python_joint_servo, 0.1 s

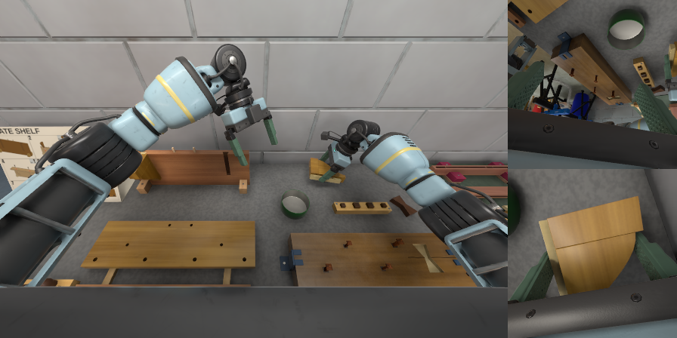R joints 75 32 -50 59 -105 84 -62, 612 -278 890, 7 34 -94, 98 -21 -1, 91. L joints 99 9 -65 66 -76 102 106, 494 -15 1098, -36 -36 -86, 71 -71 0, 110. Torso joints 478. Base. Head 0 47. Camera 143 0 1399, 68 0 -73, 0 -100 0
right.servo_j([1.316, 0.566, -0.879, 1.032, -1.837, 1.468, -1.080])
right.gripper.move(0.091)
left.servo_j([1.735, 0.154, -1.137, 1.148, -1.328, 1.782, 1.851])
left.gripper.move(0.110)
torso.move(0.478)
base.move(0.000, 0.000, 0.000)
head.move(0.000, 0.820)

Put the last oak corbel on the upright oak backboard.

right.servo_j([1.270, 0.636, -0.859, 1.291, -1.839, 1.480, -0.833])
right.gripper.move(0.073)
left.servo_j([1.724, 0.153, -1.142, 1.158, -1.333, 1.770, 1.856])
